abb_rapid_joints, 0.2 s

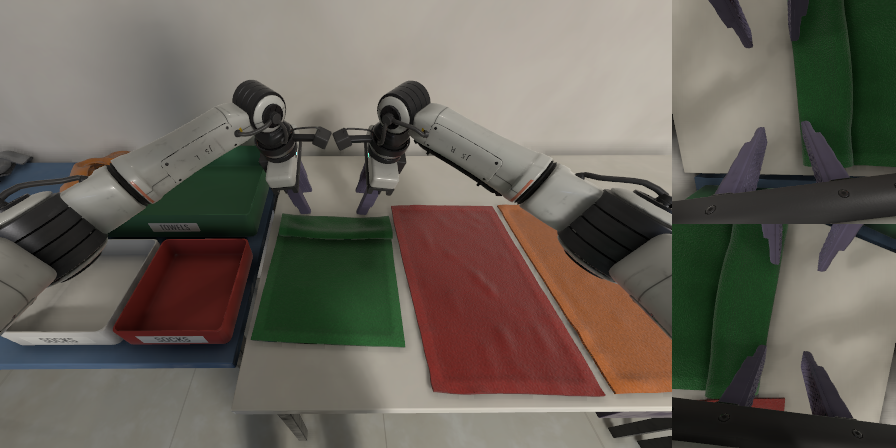R joints 75 16 -68 68 -117 82 136, 633 -60 873, 29 16 -94, 96 0 30, 49. L joints 74 18 -66 69 -117 83 135, 634 73 875, 29 -17 -94, -96 0 -30, 49. Torso joints 315. Base. Head 0 46. Camera 151 0 1285, 70 0 -72, 0 -100 0
T_ROB_R: MoveAbsJ [75.0,15.8,-67.8,68.4,-116.8,82.5,136.2], vmax, fine, tool0;
T_ROB_R: g_MoveTo 48.6;
T_ROB_L: MoveAbsJ [74.2,17.5,-66.2,69.5,-116.8,82.9,135.1], vmax, fine, tool0;
T_ROB_L: g_MoveTo 48.7;
Set_torso [315.0];
Set_base [0.0,0.0,0.0];
Set_head [0.1,45.8];

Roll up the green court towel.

T_ROB_R: MoveAbsJ [75.0,16.9,-67.4,71.6,-115.4,85.2,138.1], vmax, fine, tool0;
T_ROB_R: g_MoveTo 40.6;
T_ROB_L: MoveAbsJ [74.2,18.4,-66.1,72.4,-115.6,85.8,137.0], vmax, fine, tool0;
T_ROB_L: g_MoveTo 40.7;
Set_head [0.1,45.7];
